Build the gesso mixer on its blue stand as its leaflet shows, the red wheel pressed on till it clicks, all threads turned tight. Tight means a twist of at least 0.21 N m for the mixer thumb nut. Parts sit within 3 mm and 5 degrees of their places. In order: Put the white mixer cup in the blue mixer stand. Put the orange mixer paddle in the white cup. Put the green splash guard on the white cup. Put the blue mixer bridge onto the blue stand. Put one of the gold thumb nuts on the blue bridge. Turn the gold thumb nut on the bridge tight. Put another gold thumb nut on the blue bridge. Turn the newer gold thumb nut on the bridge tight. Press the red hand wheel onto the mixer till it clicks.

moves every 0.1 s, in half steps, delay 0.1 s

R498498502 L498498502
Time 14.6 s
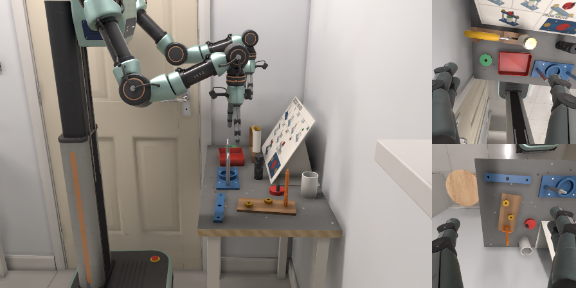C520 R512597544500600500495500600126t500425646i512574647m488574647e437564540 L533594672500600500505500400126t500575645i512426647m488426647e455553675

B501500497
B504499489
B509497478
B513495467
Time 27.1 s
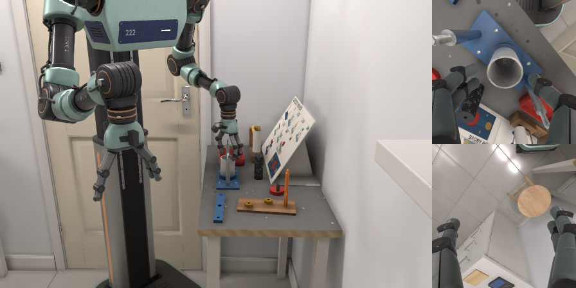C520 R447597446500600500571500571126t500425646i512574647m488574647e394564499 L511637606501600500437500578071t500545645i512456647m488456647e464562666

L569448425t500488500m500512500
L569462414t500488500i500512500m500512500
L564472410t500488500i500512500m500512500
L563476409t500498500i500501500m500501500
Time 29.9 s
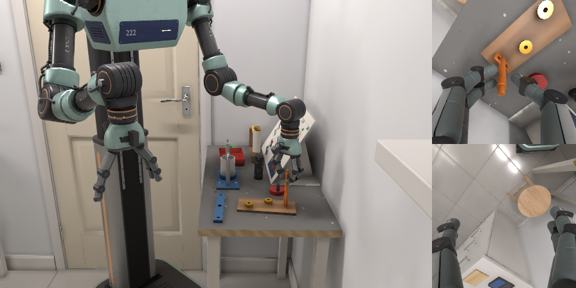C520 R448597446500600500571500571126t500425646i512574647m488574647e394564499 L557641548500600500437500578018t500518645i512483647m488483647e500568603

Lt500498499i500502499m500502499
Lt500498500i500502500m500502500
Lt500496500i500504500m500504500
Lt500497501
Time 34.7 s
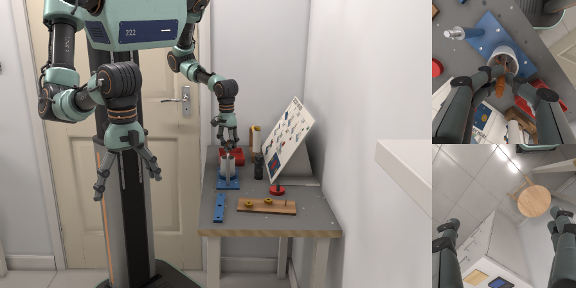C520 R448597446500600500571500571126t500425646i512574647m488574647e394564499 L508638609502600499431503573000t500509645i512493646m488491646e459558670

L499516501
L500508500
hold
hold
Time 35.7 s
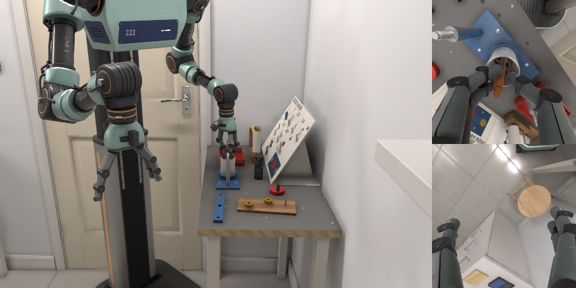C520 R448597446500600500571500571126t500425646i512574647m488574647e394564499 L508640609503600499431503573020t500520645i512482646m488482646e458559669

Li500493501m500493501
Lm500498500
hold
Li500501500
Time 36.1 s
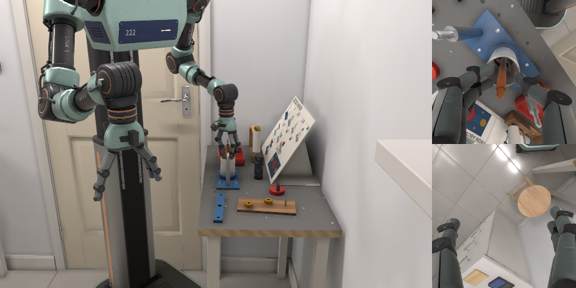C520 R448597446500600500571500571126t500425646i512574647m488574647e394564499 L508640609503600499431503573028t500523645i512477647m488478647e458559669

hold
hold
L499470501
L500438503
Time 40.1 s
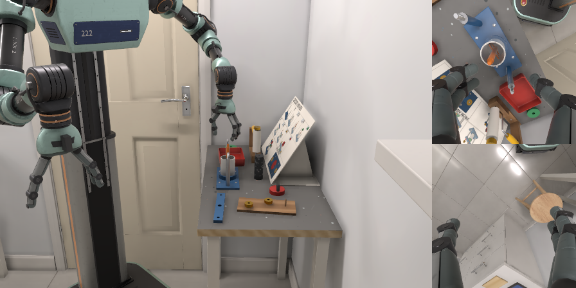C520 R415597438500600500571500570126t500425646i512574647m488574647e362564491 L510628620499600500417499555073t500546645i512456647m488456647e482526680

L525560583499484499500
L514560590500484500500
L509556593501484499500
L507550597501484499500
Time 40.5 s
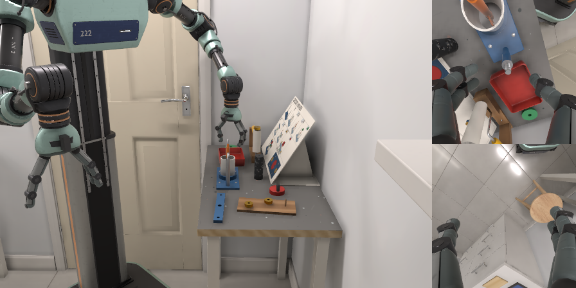C520 R415597438500600500571500570126t500425646i512574647m488574647e362564491 L513641640500600500410500545073t500546645i512456647m488456647e479525682

L508540600500486500500
L511528603500486500500
L515520610501484499500
L517514608500484497500
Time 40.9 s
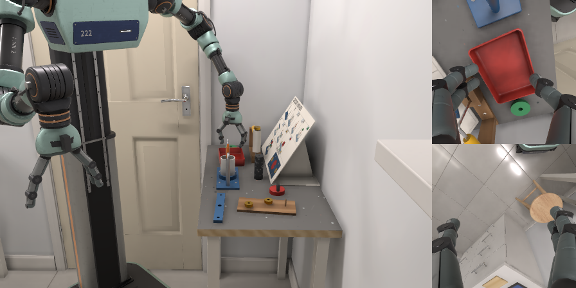C520 R415597438500600500571500570126t500425646i512574647m488574647e362564491 L516647662500600500406500534073t500546645i512456647m488456647e478523684

L515512607500484500500
L507518610500484500500
L499524603501484499500
L490528596501486499500
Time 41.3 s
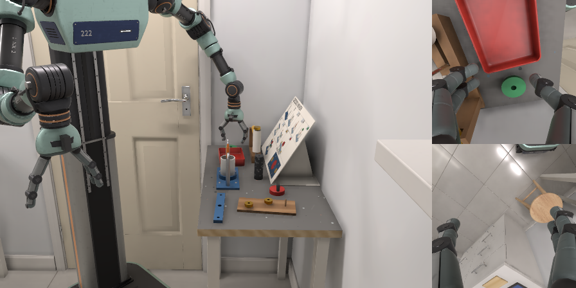C520 R415597438500600500571500570126t500425646i512574647m488574647e362564491 L517651682500600500403500524073t500546645i512456647m488456647e475525684

L485528577500488500500
L487518545
L492506515501498499500
L499498501
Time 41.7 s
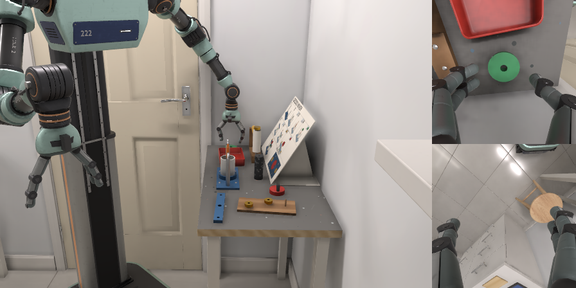C520 R415597439500600500571500570126t500425646i512574647m488574647e362564491 L515655692500600500402500519073t500546645i512456647m488456647e471531683

hold
L497502500
L497522500
L497544500t500495500i500504500m500504500
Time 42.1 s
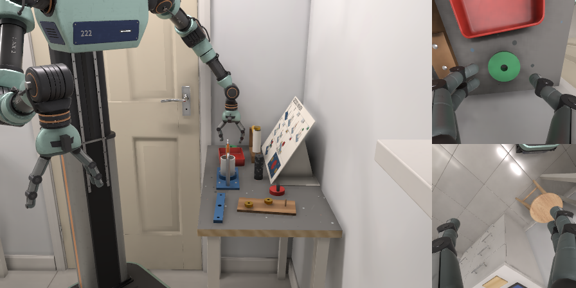C520 R415597438500600500571500570126t500425646i512574647m488574647e362564491 L515657693500600500402500519073t500546645i512456647m488456647e470534682

L496546499t500494500i500505500m500505500
L496534499m500505500
L497516500i500502500m500502500
L499504501t500494500i500505500m500505500
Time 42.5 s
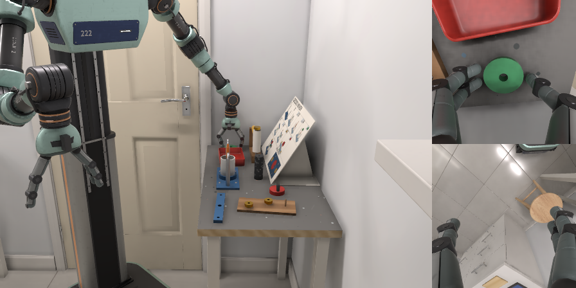C520 R415597438500600500571500570126t500425646i512574647m488574647e362564491 L515665692500600500402500519064t500541645i512460647m488460647e469543675

Lt500498500i500502500m500502500
Lt500497500i500504500m500504500
L497498500t500495500i500505500m500505500
hold
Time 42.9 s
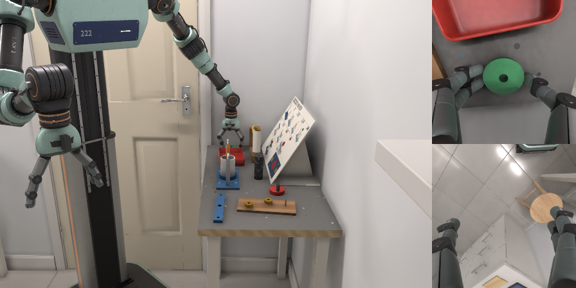C520 R415597438500600500571500570126t500425646i512574647m488574647e362564491 L515665692500600500402500519054t500536645i512464647m488465647e469544675

Lt500495500i500505500m500505500
Lt500501500i500501500m500505500
Lt500497500i500503500m500502500
Lt500492499i500505499m500504499
Lt500487497i500508498m500507498
Li500508498
Lt500488497i500510498m500509498
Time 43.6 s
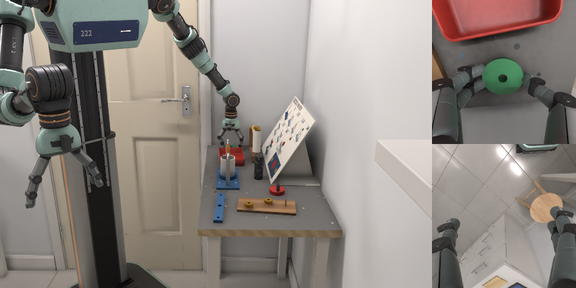C520 R415597438500600500571500570126t500425646i512574647m488574647e362564491 L515665692500600500402500519050t500533645i512466647m488467646e469544675

Lt500489498
hold
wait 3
L496496502
L494496500
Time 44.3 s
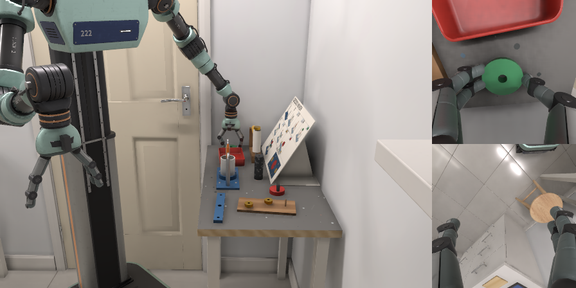C520 R415597438500600500571500570126t500425646i512574647m488574647e362564491 L514665692500600500402500519049t500533645i512466646m488467646e469543675

hold
hold
hold
L500466497
L499434489
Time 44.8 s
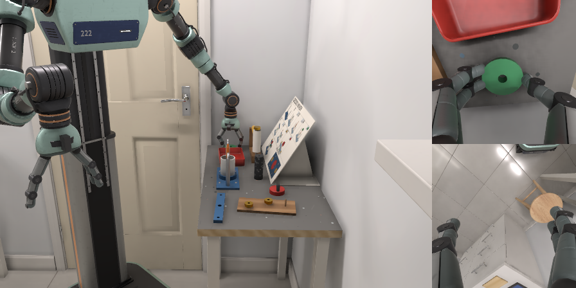C520 R415597438500600500571500570126t500425646i512574647m488574647e362564491 L514663692500600500402500519049t500533645i512467646m488467646e469540678

L496428459
L490444427
L491462404
L495482394
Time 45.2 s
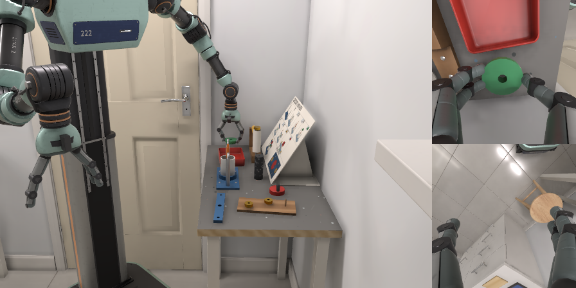C520 R415597439500600500571500570126t500425646i512574647m488574647e362564491 L514651679500600501402500519049t500533645i512467646m488467646e475523685

L502494392
L506496391
L513490394
L522484399
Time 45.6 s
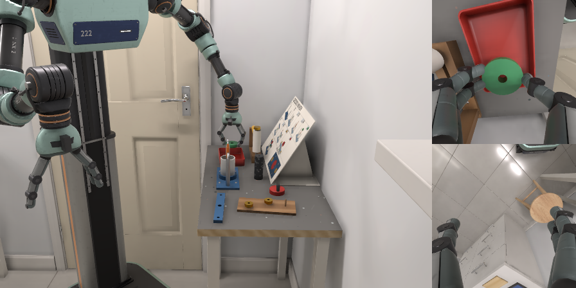C520 R415597438500600500571500570126t500425646i512574647m488574647e362564491 L515650659500600500402500519049t500533645i512467646m488467646e475528683

L532472406
L538462408
L542450417
L538442421
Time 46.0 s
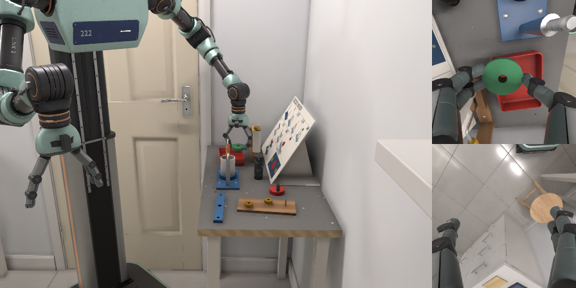C520 R415597438500600500571500570126t500425646i512574647m488574647e362564491 L523644639500600500402500519049t500533645i512467646m488467646e478533678

L524432422
L500430425
L462440440
L429450453
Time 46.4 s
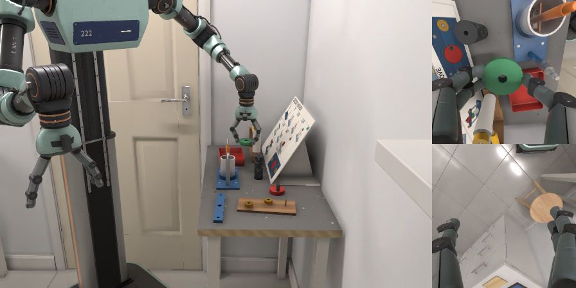C520 R415597438500600500571500570126t500425646i512574647m488574647e362564491 L526630623500600500402500519049t500533645i512467646m488467646e484530677

L413464469
L421476481
L450486490499500501500
L483494498
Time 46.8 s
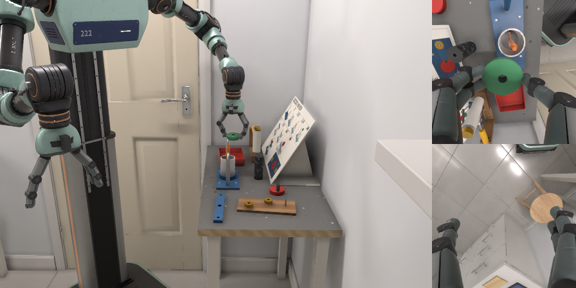C520 R415597438500600500571500570126t500425646i512574647m488574647e362564491 L510624616501600500402500519049t500533645i512467646m488467646e485523679

hold
hold
hold
hold
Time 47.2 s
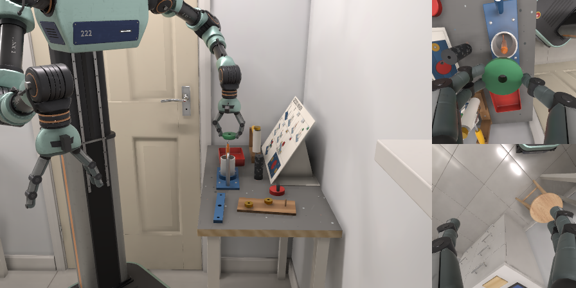C520 R415597438500600500571500570126t500425646i512574647m488574647e362564491 L510624616500600500402500519049t500533645i512467646m488467646e485523679

L495500488
L491502474
L489504467
L490504469
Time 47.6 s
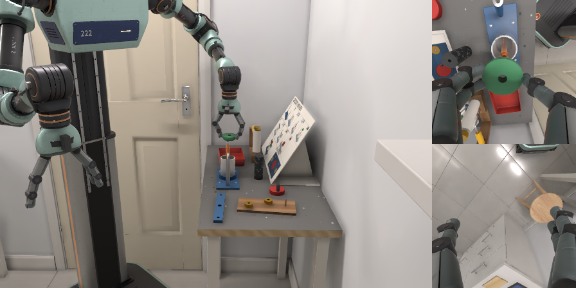C520 R415597438500600500571500570126t500425646i512574647m488574647e362564491 L509624613500600500402500519049t500533645i512467646m488467646e478534678

L492506479
L495510488
L497514495
L497518500
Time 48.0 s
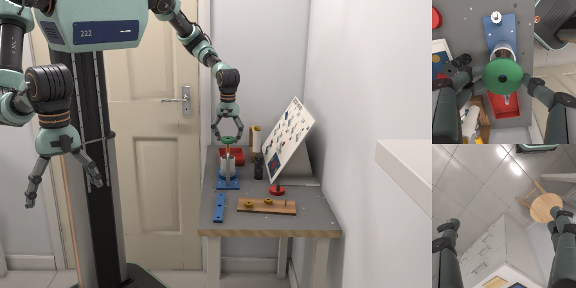C520 R415597438500600500571500570126t500425646i512574647m488574647e362564491 L508627608500600500402500519049t500533645i512467646m488467646e472543675

L497534503
L499550501
L499556501
L499556501
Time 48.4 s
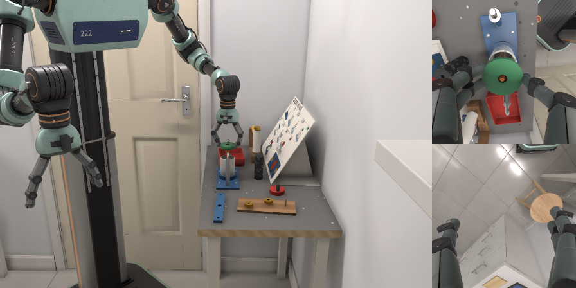C520 R415597438500600500571500570126t500425646i512574647m488574647e362564491 L508635609499600500402500519049t500533645i512467646m488467646e465551670

L497542500
L497526500
L499512501
hold
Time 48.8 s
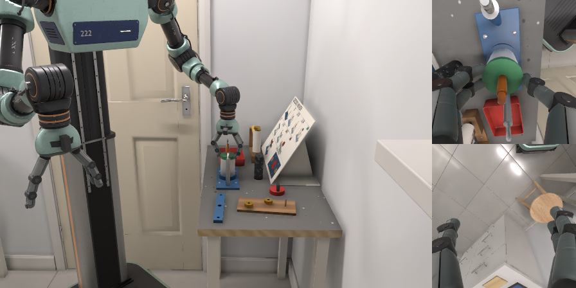C520 R415597438500600500571500570126t500425646i512574647m488574647e362564491 L508643609500600500402500519049t500533645i512467646m488467646e461556666

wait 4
L500500503
hold
hold
hold
Lt500494499i500505500m500504500
Lt500501500i500501500m500501500
Lt500502500i500498500m500498500
Lt500503500i500497500m500497500
Lt500503500i500496500m500496500
Lt500508500i500492500m500492500
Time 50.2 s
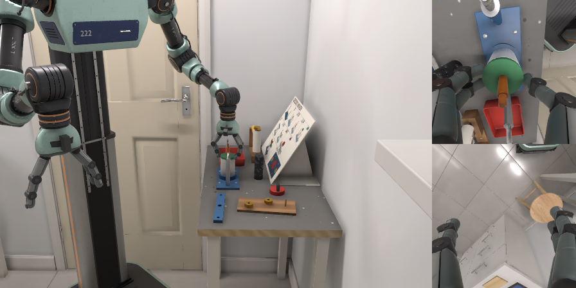C520 R415597438500600500571500570126t500425646i512574647m488574647e362564491 L508643609500600500402500519054t500536645i512464647m488465646e461556666

Lt500509500i500492500m500492500
Lt500507500
hold
hold
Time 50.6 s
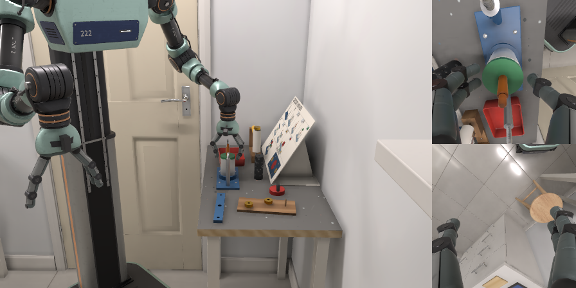C520 R415597438500600500571500570126t500425646i512574647m488574647e362564491 L508643609500600500402500519071t500545645i512457647m488457646e461556666

hold
hold
L499462501
L499426499
L499404492
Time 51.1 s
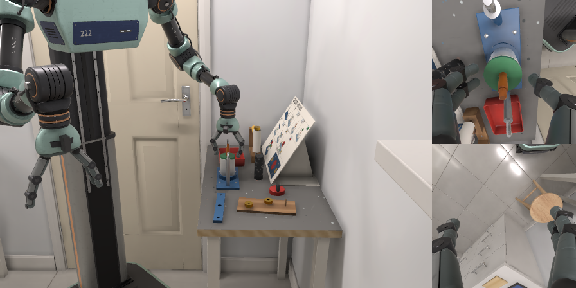C520 R415597438500600500571500570126t500425646i512574647m488574647e362564491 L508636609500600500402500519071t500545645i512456647m488457646e465551670

L499404477t500495500i500504500m500504500
L497436444500498500500t500488500i500512500m500512500
L496474414500496500500t500488500m500512500
L491508399500494500500t500498500i500502500m500502500
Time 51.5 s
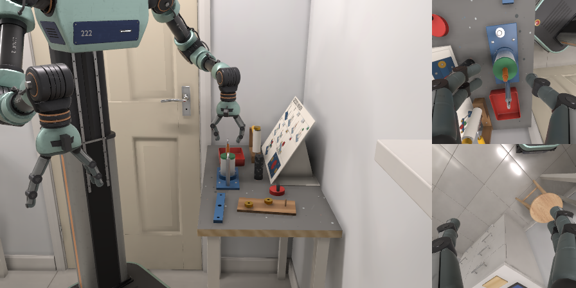C520 R415597439500600500571500570126t500425646i512574647m488574647e362564491 L508623598500600500402500518054t500536645i512464647m488465646e468554666

L488530402500494500500t500499500i500501500m500501500
L486548407500494500500t500499500i500501500m500501500
L486560407500494500500t500493499i500506499m500506499
L485564412500494500500t500489498i500509499m500509499
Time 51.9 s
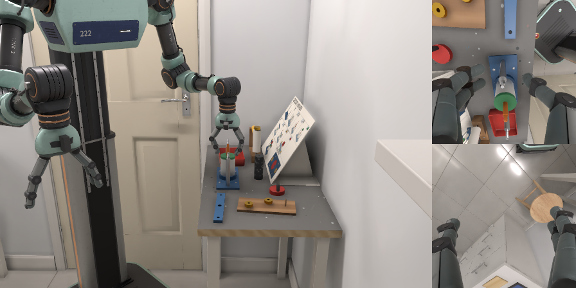C520 R415597438500600500571500570126t500425646i512574647m488574647e362564492 L506632577499600500401499513050t500534645i512466647m488467646e454572637

L480566413501496499500t500498500i500503500m500502500
L476568412500494497500
L475568414499494499500
L478562422499494499500
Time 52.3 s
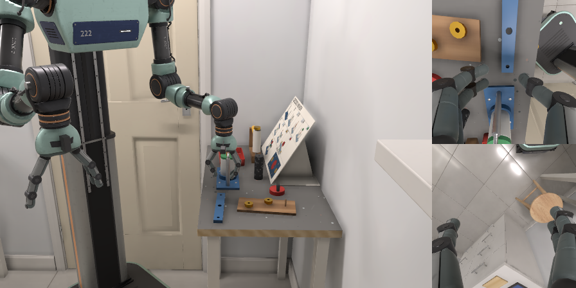C520 R415597438500600500571500570126t500425646i512574647m488574647e362564492 L502647558499600500400499509044t500531645i512470646m488469646e447575614

L480556429499496499500
L484538454
L493514483
hold
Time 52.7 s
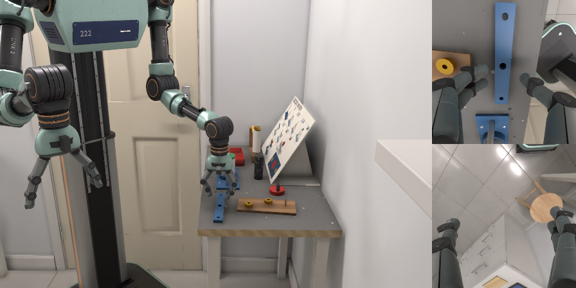C520 R415597438500600500571500570126t500425646i512574647m488574647e361564492 L499655548500600500400500507045t500532645i512470647m488469646e447574604

hold
hold
hold
L501526501500498500500
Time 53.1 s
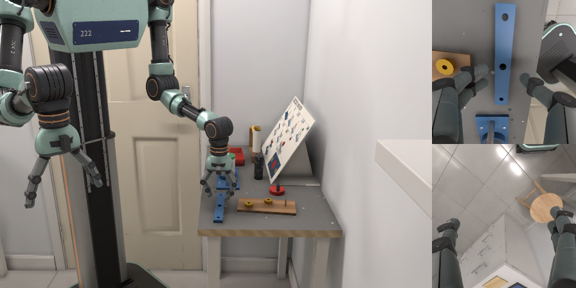C520 R415597438500600500571500570126t500425646i512574647m488574647e361564492 L499656548500600500400500507045t500532645i512470647m488469646e447574604

L503552503t500496500i500504500m500503500
L502552504i500505500m500504500
L500536503t500496500
L499518501t500500501i500500501m500501500
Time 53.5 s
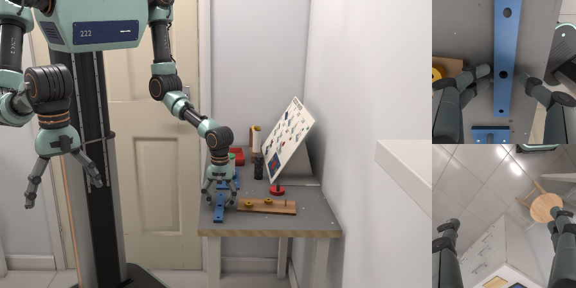C520 R415597438500600500571500570126t500425646i512574647m488574647e361564492 L500665548500600500400500506038t500528645i512474646m488472646e451574602

Lt500496500i500502500m500502500
Lt500492498i500506499m500506499
Lt500486496i500510497m500510498
Lt500487496i500511497m500510498
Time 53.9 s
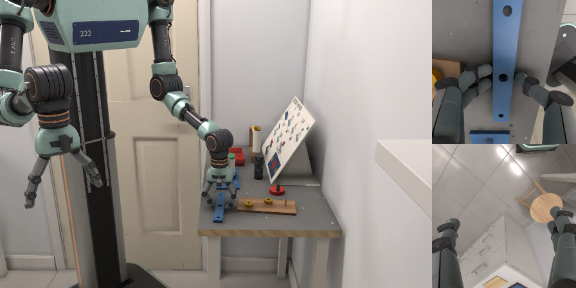C520 R415597438500600500571500570126t500425646i512574647m488574647e361564492 L500666548500600500400500506026t500521644i512478646m488477645e451574602

Lt500490497m500508498
Li500509498
Lt500490497i500509498
Lm500508499
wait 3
L498468506
L495436514
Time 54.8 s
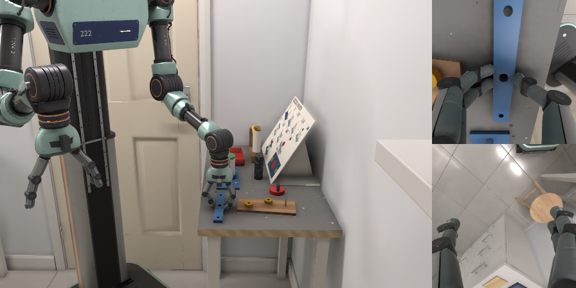C520 R415597438500600500571500570126t500425646i512574647m488574647e361564492 L500665548500600500400500506025t500521644i512479646m488478646e450574602

L489420533
L481420552500498500500
L477422568
L478428576501496501500
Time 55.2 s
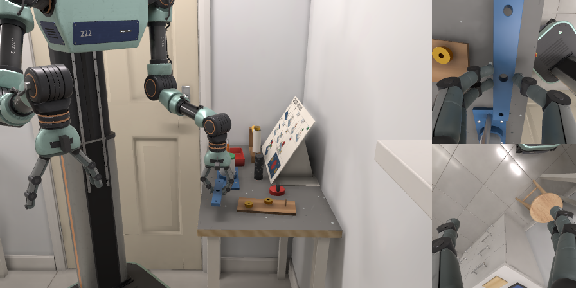C520 R415597438500600500571500570126t500425646i512574647m488574647e361564492 L497649556500600500400500506025t500521644i512479646m488478646e441575614

L482436580
L487440582
L493442587500498500500
L500446588500496500500
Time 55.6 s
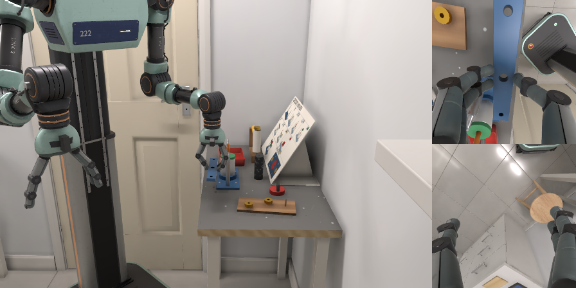C520 R415597438500600500571500570126t500425646i512574647m488574647e362564491 L493636573500600500400500504025t500521644i512479646m488478646e438573633

L507448592
L511452593
L520466589500498500500
L526478585
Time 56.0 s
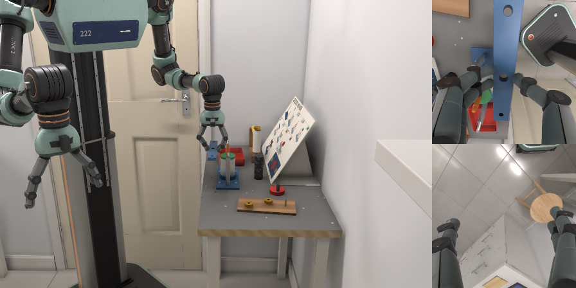C520 R415597438500600500571500570126t500425646i512574647m488574647e362564491 L495625592501600500400501502025t500521644i512479646m488478646e452561661

L532488579
L534494573
L523498550
L508498521
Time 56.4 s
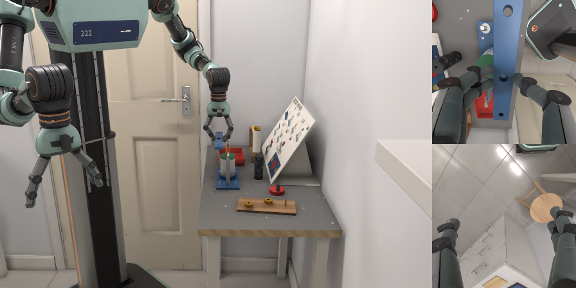C520 R415597438500600500571500570126t500425646i512574647m488574647e362564491 L502624609500600500400500501025t500521644i512479646m488478646e471540678

L499498504500500500500
L497496500
hold
hold
